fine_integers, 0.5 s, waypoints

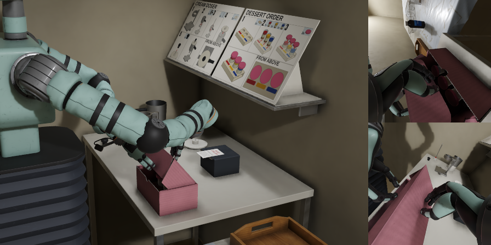R 450 -121 151, -32 0 -95, 18 98 -6, 16, tips 12 25 104, 18 54 105, 4 54 105. L 356 -105 130, 61 23 -76, -22 97 12, 16, tips 13 -25 104, 18 -54 106, 4 -54 106. Base. Camera -151 -1417 765, 41 85 -33, 90 -44 1
45022,-12053,15126,-2675,-28046,479,1608,1238,2500,10411,1785,5365,10489,352,5371,10541,35636,-10536,12967,-2203,24328,2448,1623,1275,-2501,10445,1792,-5357,10556,370,-5411,10565,0,0,0

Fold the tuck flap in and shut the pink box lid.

40672,-11935,17381,-2727,-28332,371,1603,1241,2487,10418,1778,5326,10587,350,5367,10545,35487,-10568,11660,-2206,24332,2452,1692,1275,-2483,10445,1734,-5353,10479,269,-5521,10567,5,6,3
